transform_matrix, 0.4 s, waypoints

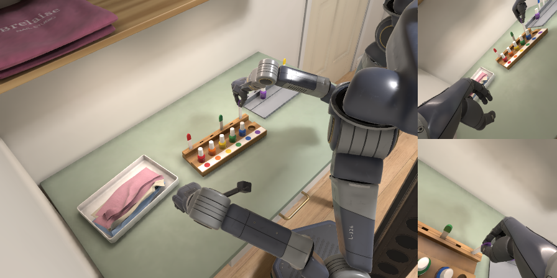R 535 -153 118, 7 -3 -100, 91 -41 8, 0, tips 15 39 124, 17 53 126, 7 45 63, -10 44 56, -22 42 51. L 394 349 158, 8 -4 -100, -86 50 -9, 21, tips 15 -28 124, 23 -65 125, 6 -65 125, -10 -40 66, -21 -39 59. Base. Camera 64 702 895, 43 -57 -70, -84 -53 -8
right matrix: 0.411 0.909 0.075 0.535 0.912 -0.410 -0.029 -0.153 0.004 0.080 -0.997 0.118; gripper: 0.000; thumb: 0.015 0.039 0.124; index: 0.017 0.053 0.126; middle: 0.007 0.045 0.063; ring: -0.010 0.044 0.056; little: -0.022 0.042 0.051
left matrix: -0.499 -0.863 0.077 0.394 -0.867 0.497 -0.040 0.349 -0.004 -0.087 -0.996 0.158; gripper: 0.021; thumb: 0.015 -0.028 0.124; index: 0.023 -0.065 0.125; middle: 0.006 -0.065 0.125; ring: -0.010 -0.040 0.066; little: -0.021 -0.039 0.059
base: 0.000 0.000 0.000

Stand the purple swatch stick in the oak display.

right matrix: 0.411 0.909 0.075 0.536 0.912 -0.410 -0.029 -0.153 0.004 0.081 -0.997 0.115; thumb: 0.020 0.060 0.115; index: 0.021 0.031 0.115; little: -0.022 0.042 0.050
left gripper: 0.022; index: 0.024 -0.066 0.125
